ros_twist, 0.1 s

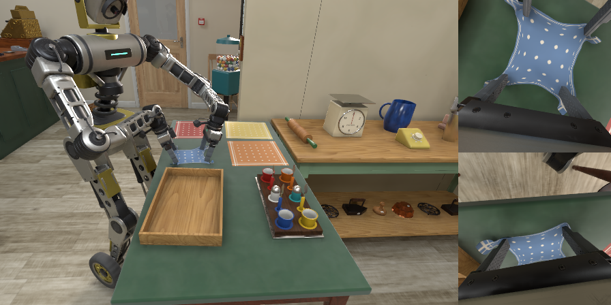R 274 73 16, 28 24 -93, -66 75 0, 107. L 382 151 15, -23 -22 -95, -68 73 0, 105. Base. Camera 909 -699 543, -38 80 -46, 89 45 4

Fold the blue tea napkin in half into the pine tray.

right_twist: {linear: {x: -0.008, y: 0.001, z: 0.010}, angular: {x: 0.00, y: 0.00, z: 0.00}}
right_gripper: {position: 0.109}
left_twist: {linear: {x: 0.004, y: -0.001, z: 0.000}, angular: {x: 0.00, y: 0.00, z: 0.00}}
left_gripper: {position: 0.106}
cmd_vel: {linear: {x: 0.000, y: 0.000}, angular: {z: 0.00}}
